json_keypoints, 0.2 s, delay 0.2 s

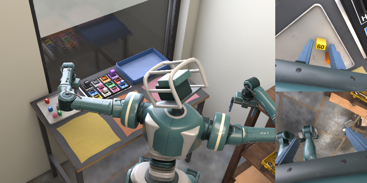R 327 -321 153, 0 0 -100, -1 -100 0, 110. L 251 660 37, 0 0 -100, 10 -100 0, 37. Base. Camera -1021 -112 1493, 69 19 -70, 30 -95 3
{"right": {"points": [327.2, -321.2, 272.9, 327.9, -255.6, 153.2, 326.9, -385.6, 152.6]}, "left": {"points": [250.7, 660.3, 157.2, 253.4, 632.0, 37.3, 248.0, 688.5, 37.2]}, "base": [0.0, 0.0, 0.000]}

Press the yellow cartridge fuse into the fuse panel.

{"left": {"points": [250.7, 660.4, 151.2, 253.4, 632.0, 31.3, 248.0, 688.5, 31.2]}, "base": [0.0, -0.1, 0.000]}
